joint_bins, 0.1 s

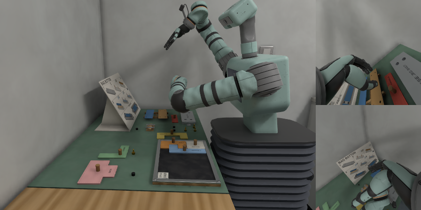R joints 152 75 -87 124 -114 115 -53, 405 -130 451, 52 50 -70, 39 -86 -33, 81, tips 13 -10 103, 18 89 104, 3 90 105. L joints 83 1 -67 84 61 -50 37, 371 -304 117, 6 -34 -94, -18 92 -35, 27, tips 12 -20 105, 20 -59 105, 6 -59 105. Torso joints 203. Base. Camera 403 1002 433, 5 -97 -25, -100 -5 0

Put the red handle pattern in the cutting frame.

128 128 128 128 128 128 128 255 128 128 128 128 128 128 128 128 128 123 127 125 125 123 133 125 85 128 128 128 128 128 128 128 128 128 128 128 128 128
